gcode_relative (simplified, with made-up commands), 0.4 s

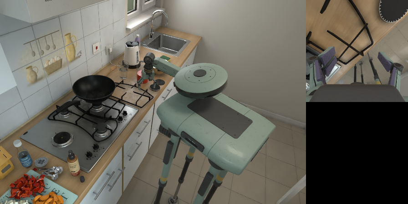R 630 -178 1019, -1 1 -100, -49 -87 0, 106. Base. Camera -252 750 1934, 50 -59 -63, -70 -71 10

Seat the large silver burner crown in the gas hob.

G91 G1 X23.6 Y-90.1 Z-24.5 A0.0 B0.1 C-3.3 S105.9
